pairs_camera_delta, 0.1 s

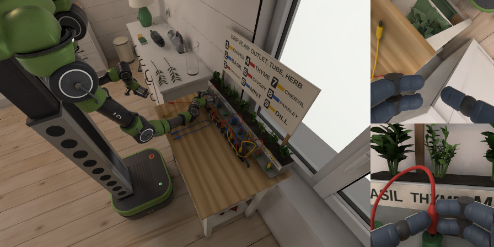R 188 -191 1159, 84 -46 28, 52 55 -66, 4, tips 0 -10 126, 12 12 130, -12 11 130. L -265 -177 1179, 57 55 61, -71 -4 70, 17, tips 0 18 130, 12 -17 130, -12 -17 130. Base. Camera 1608, -9 -64 -77

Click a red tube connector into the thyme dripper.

R: position x=+0 y=+3 z=+3 rotation rx=-0.1 ry=-0.1 rz=+0.2 grip=-4 thumb thumb_x=+0 thumb_y=+13 thumb_z=-9 index index_x=+0 index_y=-12 index_z=-7 middle middle_x=+0 middle_y=-11 middle_z=-7 | L: position x=+0 y=+0 z=+0 grip=+1 thumb thumb_x=+0 thumb_y=+0 thumb_z=-1 index index_x=+0 index_y=+0 index_z=+0 middle middle_x=+0 middle_y=+0 middle_z=+0 | base forward=+0 left=+0 turn_left=+0.0
